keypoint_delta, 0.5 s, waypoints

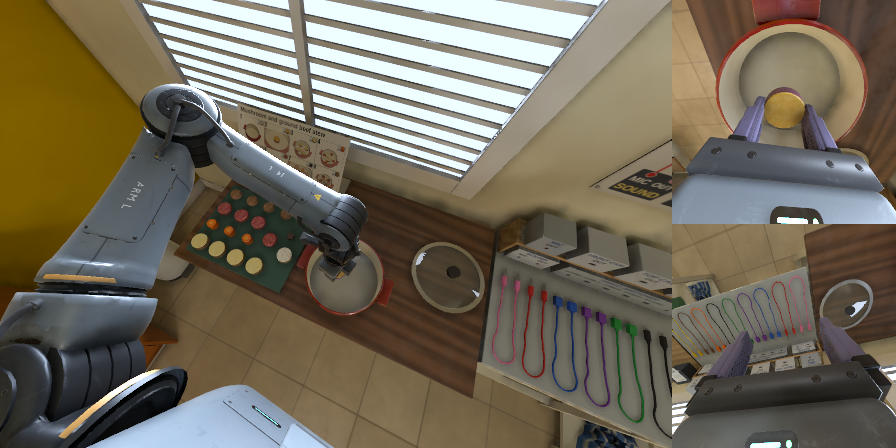R 552 359 -75, 0 100 0, -88 0 48, 94. L 4 638 168, -1 100 0, 62 1 78, 52. Base. Head 29 64. Camera 1555, 0 90 44, 100 0 0

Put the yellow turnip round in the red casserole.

R500500500501499500501499500 L519510500499500496505500504 B500500500
